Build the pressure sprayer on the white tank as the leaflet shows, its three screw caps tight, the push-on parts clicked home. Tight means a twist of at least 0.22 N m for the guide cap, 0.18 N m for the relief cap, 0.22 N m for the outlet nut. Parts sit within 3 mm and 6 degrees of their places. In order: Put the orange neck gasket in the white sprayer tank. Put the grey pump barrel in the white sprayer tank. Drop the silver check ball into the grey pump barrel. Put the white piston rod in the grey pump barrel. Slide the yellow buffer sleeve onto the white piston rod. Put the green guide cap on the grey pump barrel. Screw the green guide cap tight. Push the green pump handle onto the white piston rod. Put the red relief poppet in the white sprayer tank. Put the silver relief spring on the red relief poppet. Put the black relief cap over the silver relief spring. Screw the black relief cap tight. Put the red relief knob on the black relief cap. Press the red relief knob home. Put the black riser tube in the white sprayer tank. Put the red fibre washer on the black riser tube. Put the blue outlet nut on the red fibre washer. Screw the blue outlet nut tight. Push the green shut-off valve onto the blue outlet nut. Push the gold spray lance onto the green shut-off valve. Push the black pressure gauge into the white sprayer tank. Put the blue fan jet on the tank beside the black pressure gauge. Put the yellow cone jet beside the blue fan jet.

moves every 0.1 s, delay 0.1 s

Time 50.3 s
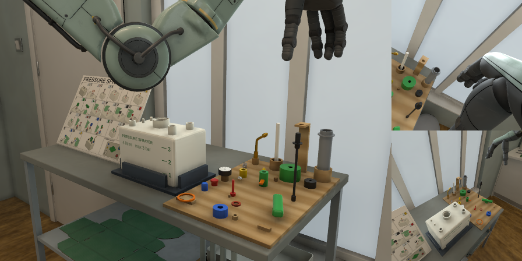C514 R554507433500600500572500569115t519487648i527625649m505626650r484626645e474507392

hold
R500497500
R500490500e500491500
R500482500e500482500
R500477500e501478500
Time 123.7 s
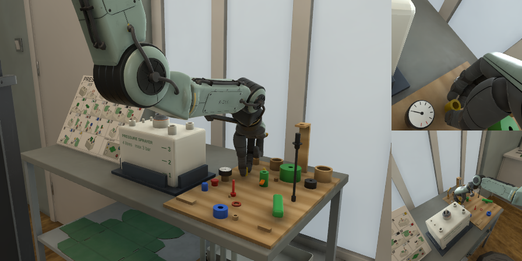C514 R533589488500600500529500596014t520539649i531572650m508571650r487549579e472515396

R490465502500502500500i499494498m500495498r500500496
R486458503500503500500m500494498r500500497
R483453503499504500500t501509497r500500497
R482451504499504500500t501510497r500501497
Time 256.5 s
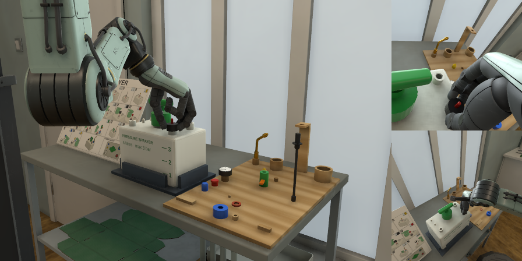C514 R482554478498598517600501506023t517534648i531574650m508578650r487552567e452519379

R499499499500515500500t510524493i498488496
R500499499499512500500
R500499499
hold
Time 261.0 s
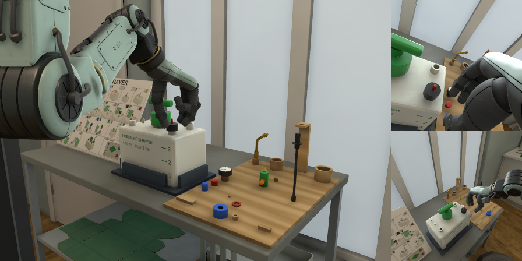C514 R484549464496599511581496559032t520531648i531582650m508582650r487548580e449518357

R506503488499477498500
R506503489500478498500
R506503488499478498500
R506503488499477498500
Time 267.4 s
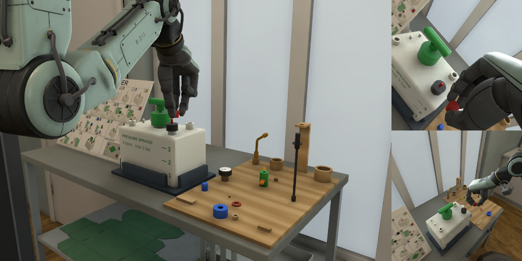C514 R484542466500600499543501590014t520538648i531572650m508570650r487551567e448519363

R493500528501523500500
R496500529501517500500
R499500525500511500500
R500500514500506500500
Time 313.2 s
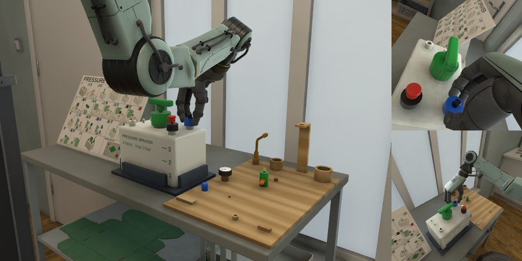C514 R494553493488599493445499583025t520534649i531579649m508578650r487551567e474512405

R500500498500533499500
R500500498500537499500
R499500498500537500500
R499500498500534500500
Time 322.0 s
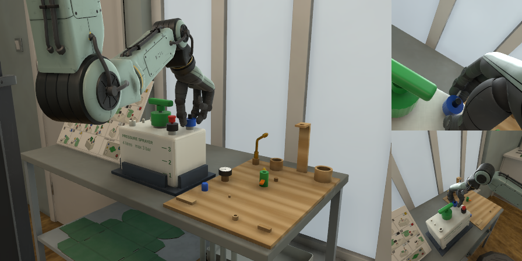C514 R494554492490599508559499580035t519530649i531584650m508583649r487549576e455519382

R501500500500471500500r500500502
R501500501500470500500
R501500501500468500500r500500501
R502500502500466500500
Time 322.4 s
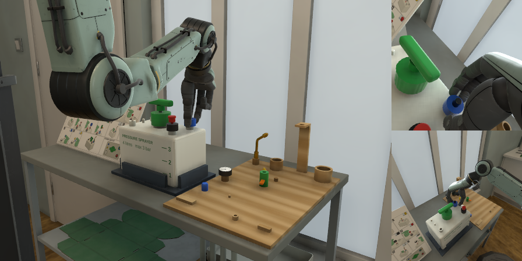C514 R494554492487599503518500598035t519530649i531584650m508583649r487548579e459518387

R501500502499463500500
R501500502499461500500
R501500502499459501500
R500500502499459501500
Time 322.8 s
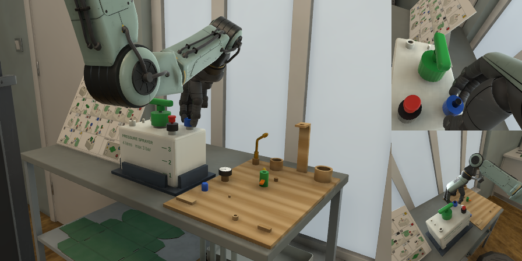C514 R494554492488599495456500590035t519530649i531584650m508584649r487548580e473512403

R500499502500472500500
R500499501500489500500
hold
hold
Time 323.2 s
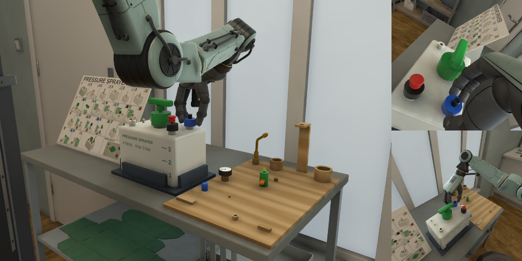C514 R495554493490599491429499570035t519530649i531584650m508584649r487548580e477509410

Rt501501500i500497499
R500500500499501500500t501504500i500494499m500496500
R500501500499502500500t500505500i500494500
Rt500504500i499500500m500496500
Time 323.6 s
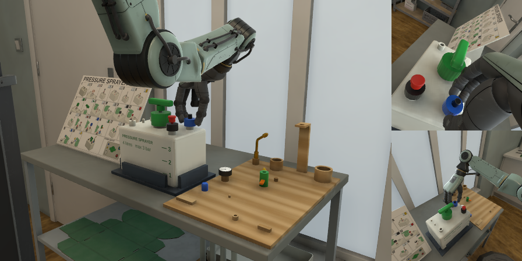C514 R494553493490599491429500571032t519531649i531582650m508583649r487548580e477509410

R500500499500502500500t500499500m500496501
R501500499500504500500t500502499i499497499m499500500
R501500499500512500500t501507498i500493499m500498499r500500498
R500500498500521500500t501512498i499491499m500496498r500500496
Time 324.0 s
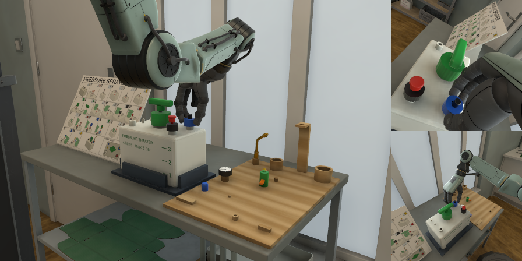C514 R494554493490599491432500573029t519533649i531582650m508580650r487548580e476509409

R500500498501531500500t501512497i499491498m500495498
R500500497501539499500t502513497i498491498m500494498r500500496
R499500497500540499500t503514496i498490497r500500497
R499500498500537500500r500500497
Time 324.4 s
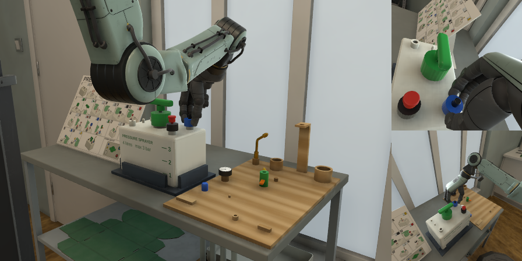C514 R494554492487599496471500596026t518535648i531581650m508579649r487549575e468515397

R499500498501534500500t503513497r500501497
R499500498501532499500
R499500498500531499500r500501497
R498500498500530500500
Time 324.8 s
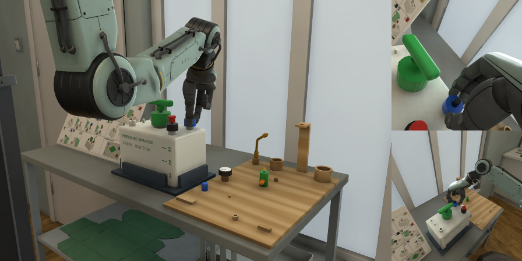C514 R494554492487599504524500597026t519535648i531580650m508578649r487549571e459518386

R498500499500529500500r500501497
R498500499500529499500
R498500499500530499500
R498500499500530500500m499496498r500501499
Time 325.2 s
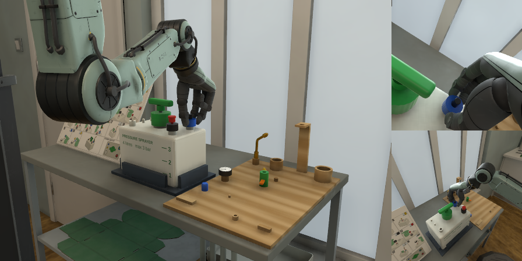C514 R494554492490599509564499577026t519535648i531580650m508578649r487550568e455519382

R498500500500530500500
R498500500499531500500
R498500500499533500500
R499500500500526500500
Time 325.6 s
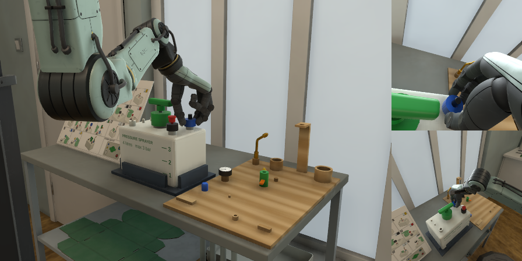C514 R493554491495599513592500539026t519535648i531581650m507578649r487551567e454518386

R499499500500513500500
Rt503511497i499491498m501497500
Rt503509498i499492498m501498500
hold
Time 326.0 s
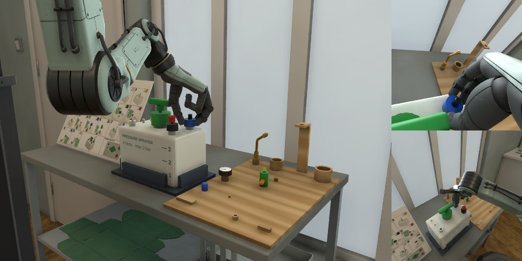C514 R493554492498599513599500516026t519535648i531581650m508579649r487551567e454518392

R500500500500499500500t501505499i499496499m500499499
Rt499500500i499500500m499500500
R500500500500499500500i500501500
R500500500500498500500t500499500m500501500
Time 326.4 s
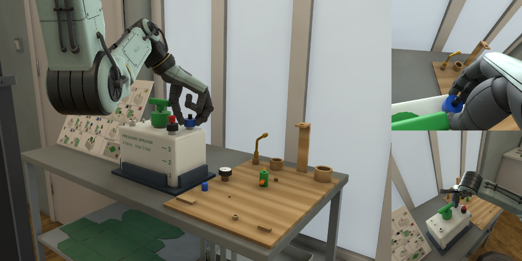C514 R493554492498599513599500517027t519534648i531581650m508579649r487551567e454518391

R500500500500498500500i500501500
R500500500500498500500t500499500m500502500
R500500500500492500500t500498500i500502500m500503500
R501500499500484500500t500498500
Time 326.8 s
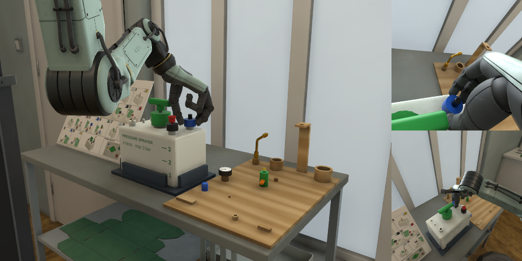C514 R493554492498599513598500519030t519533649i531583650m508581649r487551567e454518391

R502500499500477500500t500497500i500501500m500501500r500499502
R502500499500472500500i500499500r500499506
R502499500501470500500r500499507
R502500500501470500500t501499500r500499507
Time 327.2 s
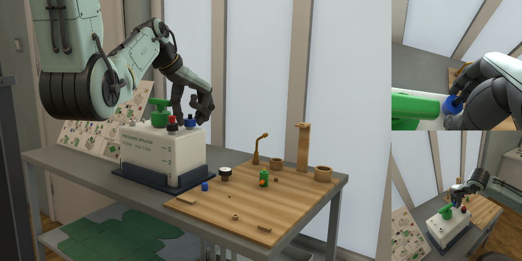C514 R493554491493599511583500555035t519530649i531584650m508583649r487550571e454519383

R501500501501470500500r500499506
R501500501500470500500m500501500r500499505
R502500501500471500500r500499503
R502500501500471501500
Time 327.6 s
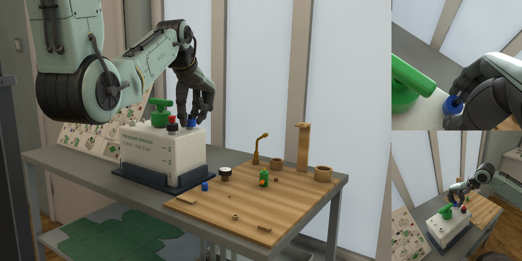C514 R494554492489599507555500584035t519529649i531583650m508583649r487549578e455519382

R501500501500470501500
R501500501500469500500
R501500501500467500500
R501500502500465500500
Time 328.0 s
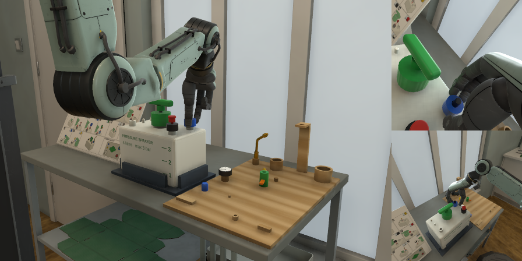C514 R494554492487599501505500600035t519529649i531583650m508584650r487548580e462517390

R501500502499462500500
R501500502499459500500
R500500503499458501500
R500499502499464501500
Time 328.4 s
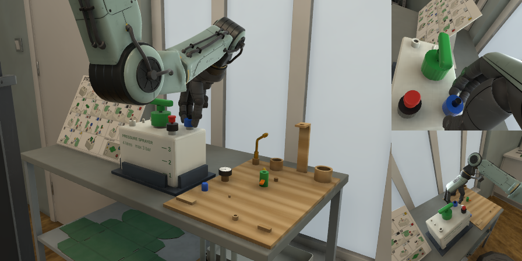C514 R494554492489599495456500590035t519529649i531583650m508584650r487548580e471513401

R500499501500481500500
R499500500500495500500
hold
R500499499
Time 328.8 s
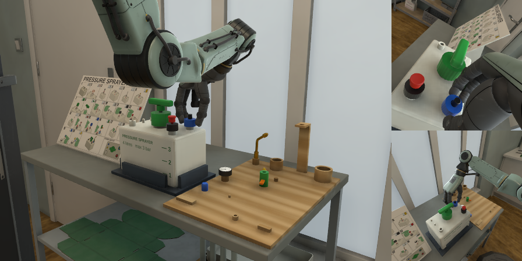C514 R494554493490599491429499570035t519529649i531583650m508584650r487548580e477509410

hold
hold
hold
R500500500
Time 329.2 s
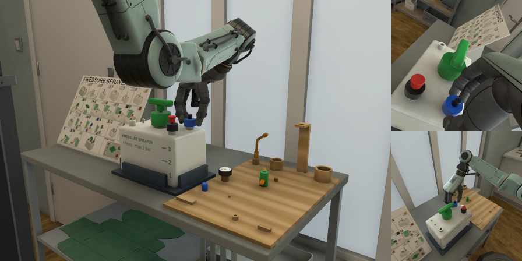C514 R495554493490599491429499570035t519529649i531583650m508584650r487548580e477509410

hold
hold
Rt500503500i500495499m500498500
R500500500500501500500t500505500i500493499m500496500
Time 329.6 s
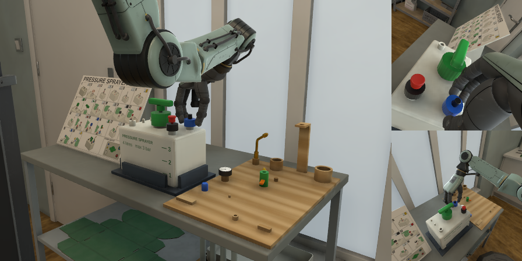C514 R495554493490599491429499570035t519529649i531583650m508584650r487548580e477509410

Ri500498500m500496500
R500500499500502500500t500504500i499500500m501496500
R501500499500502500500t500499500m501496500
R501500499500504500500t500501500i499498500m500501500
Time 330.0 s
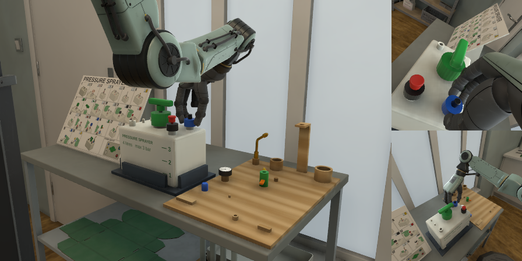C514 R494554493490599491431499572029t519533649i531582650m508579650r487548580e477509409

R500500499499512500500t501506499i499494499m499498499r500500499
R500501498500521500500t501512497i499492498m499495498r500500496
R500500498500531500500t501513497i499492498m500494498
R500500497500539500500t501510497m500496499r500500496
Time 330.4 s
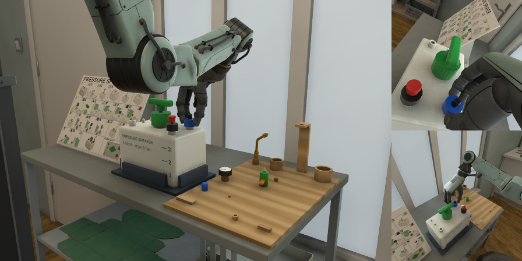C514 R494554493489599493444500583026t519534649i531581650m508578649r487548578e474512405

R500500497501539499500t502511497i499492498r500500497
R499500498501537499500t502513497i499491498m500495498r500500497
R499500498500535500500r500500497
R499500498500532500500r500501497
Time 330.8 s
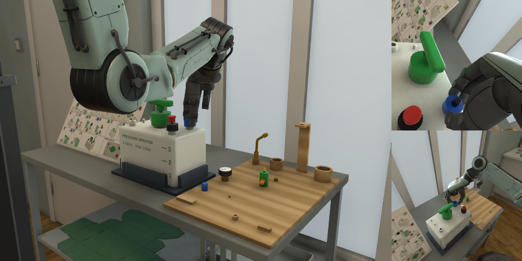C514 R494554492486599501506500600025t518535648i531580650m508578649r487549573e461518388

R499500499500530499500t503513496r500501497
R499500499500530499500
R498500499500530499500r500501498
R498500499500530500500
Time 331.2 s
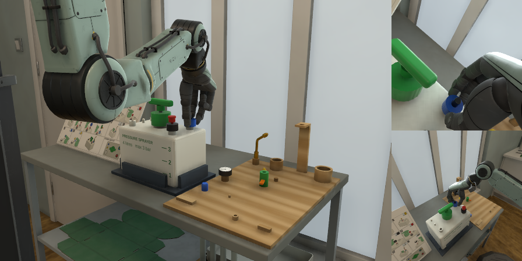C514 R494554492488599506545500589025t519535648i531580650m508578649r487550570e456519383

R499500500500529500500
R498499500500529500500r499502499
R498499500500530500500
R498500500499532500500
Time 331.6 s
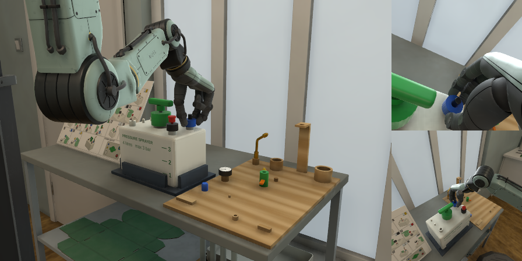C514 R494554491492599511580499560025t518535648i531580650m508578649r486551568e454519383

R498500501499533500500
R499499501500526500500
R499499500500513500500
hold
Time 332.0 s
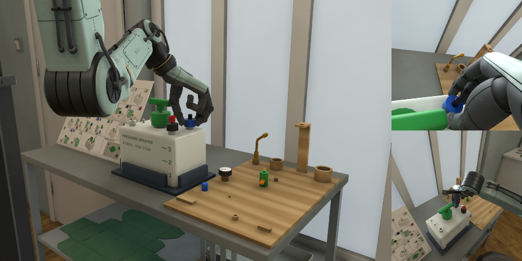C514 R493554492499599514599499517025t518535648i531580650m508578649r486552568e454518391

R500499500t504513497
hold
hold
Rt503511498i498492498m500497499
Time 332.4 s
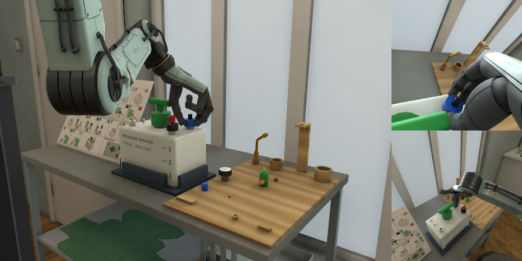C514 R493554492499599514599499516025t519535648i531580650m508578649r486552568e454518391

R499499500t503509498i498493498
hold
Rm500497499
hold
